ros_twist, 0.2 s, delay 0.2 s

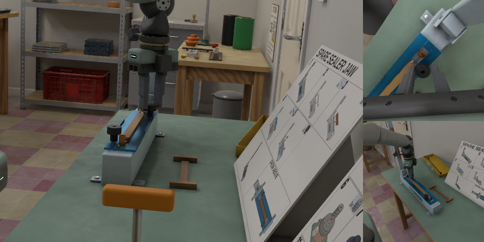R 476 155 97, 0 0 -100, 68 73 0, 31. Base. Camera 624 -1091 360, -6 97 -23, 99 8 7

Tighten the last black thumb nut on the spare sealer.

twist: {linear: {x: 0.000, y: 0.000, z: -0.020}, angular: {x: 0.00, y: 0.00, z: 0.00}}
gripper: {position: 0.031}
cmd_vel: {linear: {x: 0.000, y: 0.000}, angular: {z: 0.00}}
